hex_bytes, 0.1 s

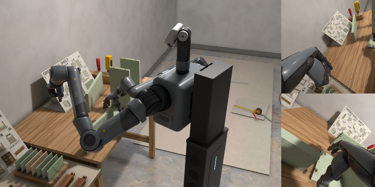R -184 994 1602, 0 100 1, -86 -1 52, 96, tips 17 -11 122, 29 105 124, 6 101 124, -17 101 122. L -432 791 1372, 0 100 -1, 57 -1 -82, 0, tips 23 -43 81, 23 -47 124, 6 -44 75, -13 -40 67. Base. Camera 1092, -1 48 88, 100 1 0

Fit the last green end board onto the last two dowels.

800800800800800800000800800800800800800800800800800800800800800800800800800FFF800800800800800800800800800800800800800800800
